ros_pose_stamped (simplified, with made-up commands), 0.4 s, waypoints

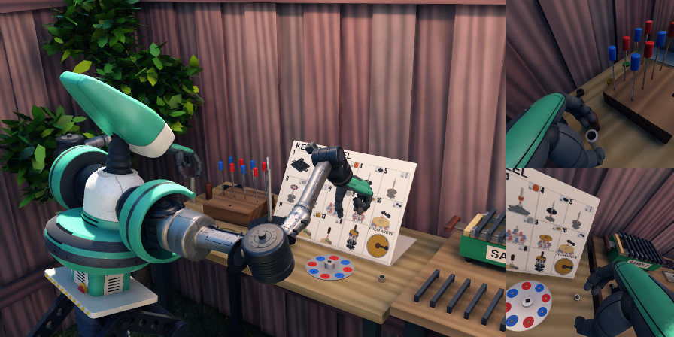R 541 -393 241, 4 16 -99, 97 -25 0, 41, tips 15 19 124, 23 75 126, 6 75 125, -10 40 66, -22 40 59. L 590 417 122, -5 -38 -92, -99 13 -1, 41, tips 15 -19 124, 24 -75 125, 6 -74 126, -10 -40 66, -21 -39 59. Base. Camera -529 -1230 888, 61 70 -36, 74 -67 -5
right_pose: {position: {x: 0.5409, y: -0.3927, z: 0.2411}, orientation: {x: -0.789, y: -0.609, z: -0.066, w: 0.053}}
right_gripper: {position: 0.0412}
right_thumb: {thumb_x: 0.0154, thumb_y: 0.0185, thumb_z: 0.1244}
right_index: {index_x: 0.0233, index_y: 0.0746, index_z: 0.1257}
right_middle: {middle_x: 0.0060, middle_y: 0.0748, middle_z: 0.1252}
right_ring: {ring_x: -0.0101, ring_y: 0.0404, ring_z: 0.0658}
right_little: {little_x: -0.0218, little_y: 0.0396, little_z: 0.0593}
left_pose: {position: {x: 0.5903, y: 0.4173, z: 0.1217}, orientation: {x: 0.645, y: -0.739, z: 0.129, w: 0.144}}
left_gripper: {position: 0.0406}
left_thumb: {thumb_x: 0.0151, thumb_y: -0.0189, thumb_z: 0.1244}
left_index: {index_x: 0.0237, index_y: -0.0747, index_z: 0.1253}
left_middle: {middle_x: 0.0062, middle_y: -0.0742, middle_z: 0.1257}
left_ring: {ring_x: -0.0095, ring_y: -0.0404, ring_z: 0.0659}
left_little: {little_x: -0.0214, little_y: -0.0391, little_z: 0.0592}
base: {forward: 0.0000, left: 0.0000, turn_left: 0.000}

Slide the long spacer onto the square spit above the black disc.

right_pose: {position: {x: 0.5407, y: -0.3931, z: 0.2411}, orientation: {x: -0.789, y: -0.609, z: -0.066, w: 0.054}}
right_gripper: {position: 0.0410}
right_thumb: {thumb_x: 0.0155, thumb_y: 0.0186, thumb_z: 0.1244}
right_index: {index_x: 0.0243, index_y: 0.0743, index_z: 0.1257}
right_middle: {middle_x: 0.0059, middle_y: 0.0741, middle_z: 0.1252}
right_ring: {ring_x: -0.0101, ring_y: 0.0403, ring_z: 0.0652}
right_little: {little_x: -0.0216, little_y: 0.0396, little_z: 0.0594}
left_pose: {position: {x: 0.5921, y: 0.4203, z: 0.1180}, orientation: {x: 0.648, y: -0.737, z: 0.129, w: 0.142}}
left_gripper: {position: 0.0368}
left_thumb: {thumb_x: 0.0151, thumb_y: -0.0219, thumb_z: 0.1244}
left_index: {index_x: 0.0237, index_y: -0.0727, index_z: 0.1252}
left_middle: {middle_x: 0.0062, middle_y: -0.0702, middle_z: 0.1257}
left_ring: {ring_x: -0.0096, ring_y: -0.0393, ring_z: 0.0650}
left_little: {little_x: -0.0212, little_y: -0.0392, little_z: 0.0592}
base: {forward: 0.0000, left: 0.0004, turn_left: 0.000}
